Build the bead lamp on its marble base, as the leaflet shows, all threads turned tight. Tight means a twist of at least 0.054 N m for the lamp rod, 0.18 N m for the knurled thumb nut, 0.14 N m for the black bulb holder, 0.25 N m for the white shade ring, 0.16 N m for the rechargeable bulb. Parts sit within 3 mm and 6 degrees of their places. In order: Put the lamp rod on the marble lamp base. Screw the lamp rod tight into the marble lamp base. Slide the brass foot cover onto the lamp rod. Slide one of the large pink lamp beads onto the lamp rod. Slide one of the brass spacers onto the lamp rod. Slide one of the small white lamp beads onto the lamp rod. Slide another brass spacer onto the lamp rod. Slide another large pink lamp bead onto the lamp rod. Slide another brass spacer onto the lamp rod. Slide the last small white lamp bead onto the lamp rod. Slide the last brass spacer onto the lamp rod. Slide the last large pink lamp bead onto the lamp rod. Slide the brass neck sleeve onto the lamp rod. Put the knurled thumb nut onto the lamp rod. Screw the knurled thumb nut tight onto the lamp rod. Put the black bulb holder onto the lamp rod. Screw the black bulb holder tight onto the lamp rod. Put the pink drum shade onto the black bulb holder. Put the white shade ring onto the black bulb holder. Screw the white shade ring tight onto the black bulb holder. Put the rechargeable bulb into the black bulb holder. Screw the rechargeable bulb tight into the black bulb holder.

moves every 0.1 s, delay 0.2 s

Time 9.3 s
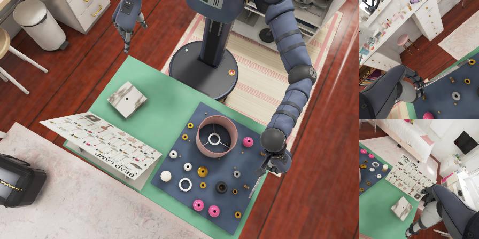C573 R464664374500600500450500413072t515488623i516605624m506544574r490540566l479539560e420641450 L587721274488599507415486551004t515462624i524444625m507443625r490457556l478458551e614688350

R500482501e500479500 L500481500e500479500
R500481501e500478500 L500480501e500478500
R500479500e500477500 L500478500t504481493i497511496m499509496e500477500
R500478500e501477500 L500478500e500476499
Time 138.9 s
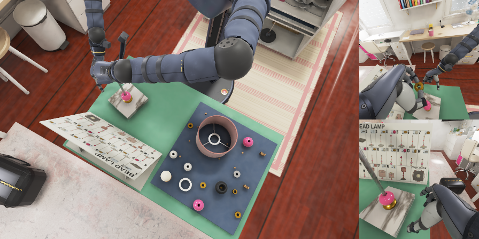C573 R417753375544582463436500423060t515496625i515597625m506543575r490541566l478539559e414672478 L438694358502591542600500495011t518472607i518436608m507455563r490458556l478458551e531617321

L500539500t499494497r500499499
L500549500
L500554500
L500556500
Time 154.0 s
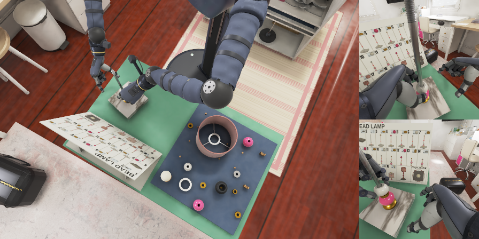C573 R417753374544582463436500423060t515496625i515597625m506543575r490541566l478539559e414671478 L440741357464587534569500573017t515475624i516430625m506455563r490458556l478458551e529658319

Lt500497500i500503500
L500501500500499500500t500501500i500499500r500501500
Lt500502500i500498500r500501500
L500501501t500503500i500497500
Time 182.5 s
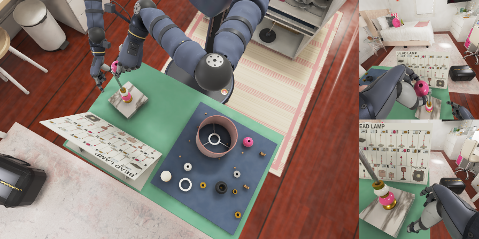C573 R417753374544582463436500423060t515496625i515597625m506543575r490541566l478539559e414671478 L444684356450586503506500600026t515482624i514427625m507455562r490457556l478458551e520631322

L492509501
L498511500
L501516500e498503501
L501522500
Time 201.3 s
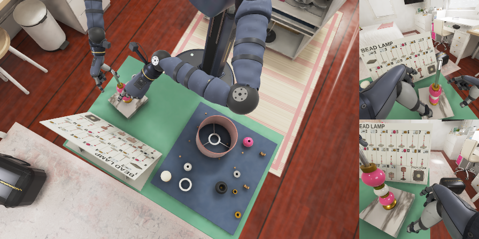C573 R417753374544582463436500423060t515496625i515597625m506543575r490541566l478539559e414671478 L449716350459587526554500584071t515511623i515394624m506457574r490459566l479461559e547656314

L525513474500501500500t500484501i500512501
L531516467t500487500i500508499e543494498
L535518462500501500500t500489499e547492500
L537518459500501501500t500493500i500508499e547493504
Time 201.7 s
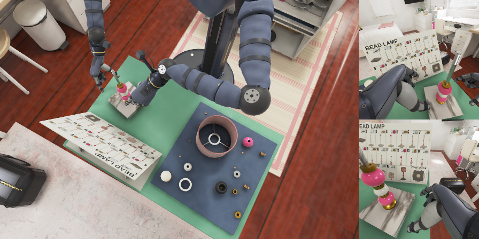C573 R417753374544582463436500423060t515496625i515597625m506543575r490541566l478539559e414671478 L457720342459587527555500584048t515496625i515408627m506457574r490459566l479461559e556656313

L538519459500501500500t500493500i500512500e546493506
L538518459501502500500t500495500i500505500e540492508
L538519459t500499500i500502500e536490508
L538519458500501501500i500502500e529491508
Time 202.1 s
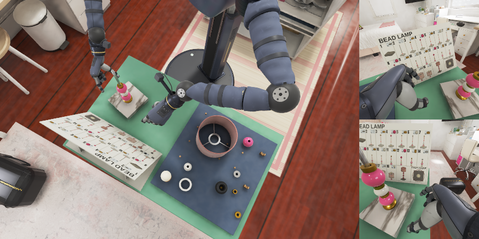C573 R417753374544582463436500423060t515496625i515597625m506543575r490541566l478539559e414671478 L474728322460587528557500582032t515485624i515419625m506457574r490459566l479461559e579653315

L537519459t500497500i500508500m500500499r500500499l500500499
L538519459500501500500t500499500i500501500m499500500r500501500l501500500
L538520459t500493500i500505500m500500499r500500499l500500499
L538519459500502500500t500501500i500499500m500500501r500500501l500500501
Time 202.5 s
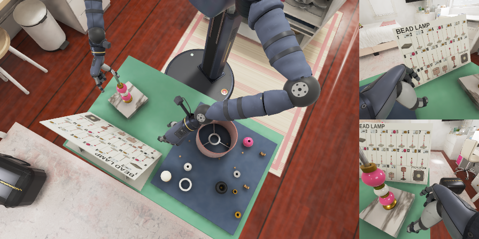C573 R417753374544582463436500423060t515496625i515597625m506543575r490541566l478539559e414671478 L488735307459587529558500582029t515484624i515423625m506457574r490459566l479461559e588650318

L538519459
L536518459500501501500
L532519464e494500498
L527518471500501500500e497508500
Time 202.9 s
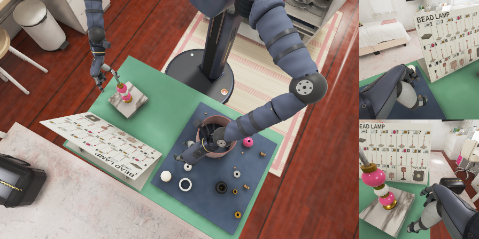C573 R417753374544582463436500423060t515496625i515597625m506543575r490541566l478539559e414671478 L505742289460587530560500580029t515484624i515422625m506457574r490460566l478461560e591648319

L517520484
L507520494
L500514499
hold
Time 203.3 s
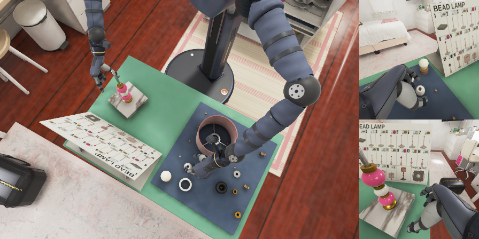C573 R417753374544582463436500423060t515496625i515597625m506543575r490541566l478539559e414671478 L515750279460586531561500579030t515484624i515422625m506457575r490460566l478461560e588651318

hold
L501501500
hold
hold
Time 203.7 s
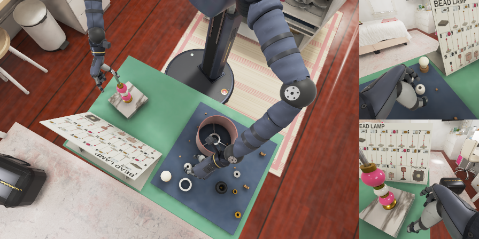C573 R417753374544582463436500423060t515496625i515597625m506543575r490541566l478539559e414671478 L514752278460586531561500579030t515484624i515422625m506457575r490460566l478461560e587653318

L497509496
L494516492
L494520492
L496520494
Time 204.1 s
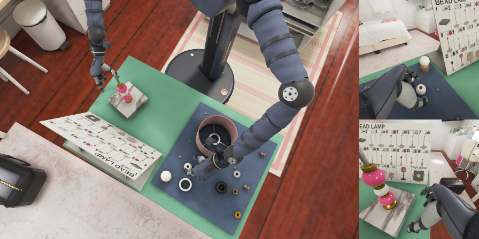C573 R417753374544582463436500423060t515496625i515597625m506543575r490541566l478539559e414671478 L513755277460586531561500580030t515484624i515422625m506457575r490460566l478461560e584656317

L498519497
L499516500
L500510500
hold
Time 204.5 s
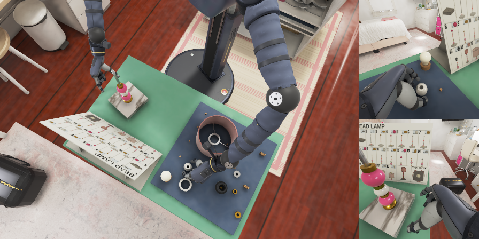C573 R417753374544582463436500423060t515496625i515597625m506543575r490541566l478539559e414671478 L512762275460586531561500579030t515484624i515422625m506457575r490460566l478461560e579661317

L500501500
hold
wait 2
Lt500495500i500505500
hold
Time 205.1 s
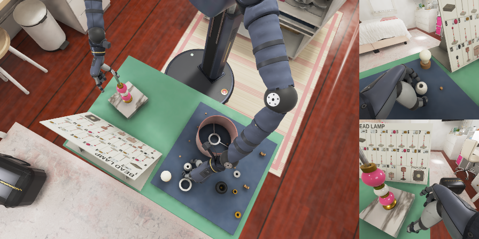C573 R417753374544582463436500423060t515496625i515597625m506543575r490541566l478539559e414671478 L512763275460586530561500580030t515484624i515422625m506457575r490460566l478461560e578662317

Lt500495500i500505500
Lt500496500i500505500
Lt500496500i500505500
Lt500496500i500505500
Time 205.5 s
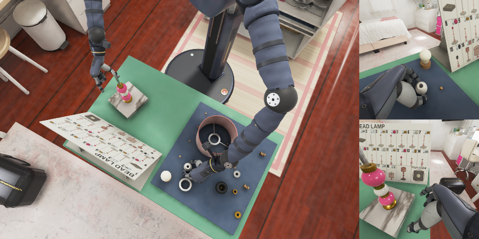C573 R417753374544582463436500423060t515496625i515597625m506543575r490541566l478539559e414671478 L512763275460586530561500580023t515479624i515427625m506457575r490460566l478461560e578662317

Lt500496500i500502500
Lt500497499i500504499m500500499r500500499l500500499
Lt501492498i501509498m500500497r500500497l500500498
L500500500t501488497i502513497l501500497
L500490500m500500497r500500497
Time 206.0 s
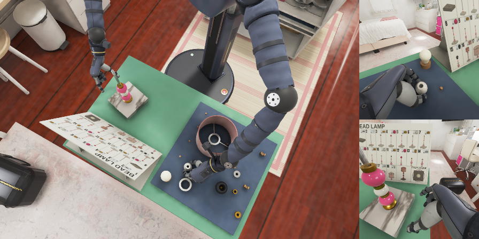C573 R417753374544582463436500423060t515496625i515597625m506543575r490541566l478539559e414671478 L512763275460586530561500580019t515477624i515430626m506457574r490460566l478461560e578662317

L499478502t501487497i502513497m500500497r500500497l501499497
L492468509m500500497
L485464519m500500497r500500497l500500498
L476463528500499500500m500500497r500500497l500500498
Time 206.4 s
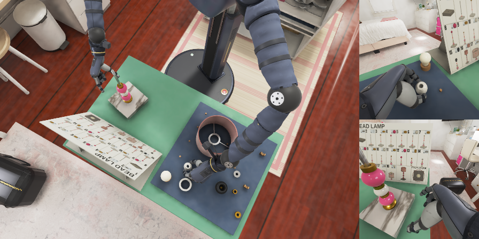C573 R417753374544582463436500423060t515496625i515597625m506543575r490541566l478539559e414671478 L512759275460587530560500580017t515476624i516431625m506457570r490460562l479460556e581659317

L470464535
L468465538500499500500m500500497r500499497l500499498
L467466539
L467467539e503489502
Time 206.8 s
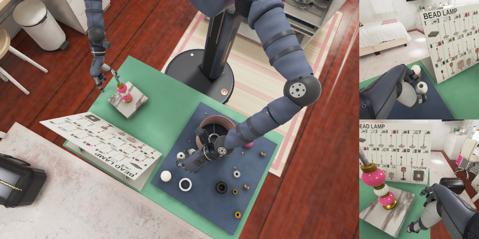C573 R417753374544582463436500423060t515496625i515597625m506543575r490541566l478539559e414671478 L503742286460587530559500580017t515476624i516431625m506457567r490460559l479460554e588648318

L467466539501499500500i501513497m500499498r499499499l500499498e503497502
Re500499502 L468467539e500502500
L467465539
L468466539500499500500m500499499r500499499
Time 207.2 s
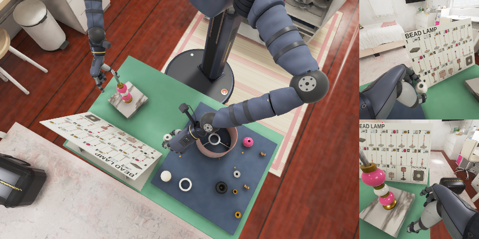C573 R417753374544582463436500423060t515496625i515597625m506543575r490541566l478539559e414671478 L489727302459587529558500581017t515476624i516431625m506456564r490459557l479459552e590644318

L467465538
L467465538
Re499499501 L467465538500499500500e467487491
L467465539e462483491
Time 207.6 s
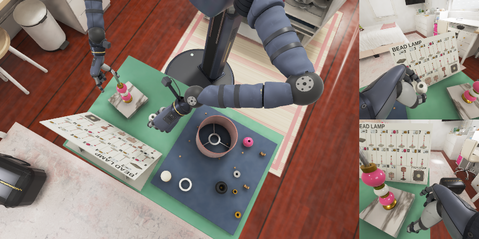C573 R417753374544582463436500423060t515496625i515597625m506543575r490541566l478539559e414671478 L475711319459587528557500582018t515476624i515431625m506455563r490458556l478458551e584643316

L467465538e457482494
L467465538501499500500e456481496
L469467537e454480500
L472473533e457480503
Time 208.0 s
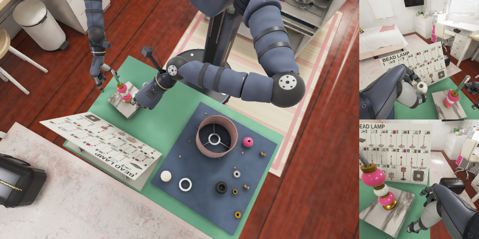C573 R417753374544582463436500423060t515496625i515597625m506543575r490541566l478539559e414671478 L461696335459587528556500583018t515476624i515431625m506455563r490457556l478458551e568637313

L476482527
L479494520
L483505513
L490507506
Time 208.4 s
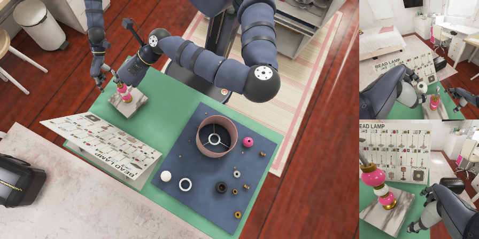C573 R417753374544582463436500423060t515496625i515597625m506543575r490541566l478539559e414672478 L449684349458587528555500583018t515476624i515431625m506455563r490457556l478458551e550630313

hold
hold
hold
hold
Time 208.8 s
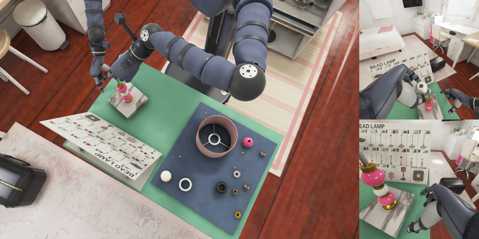C573 R417753374544582463436500423060t515496625i515597625m506543575r490541566l478539559e414672478 L444685353459587528555500583018t515476624i515431625m506455563r490457556l478458551e543631314

L493502506
L487503511500499500500
L487505511t502488498
L491507507
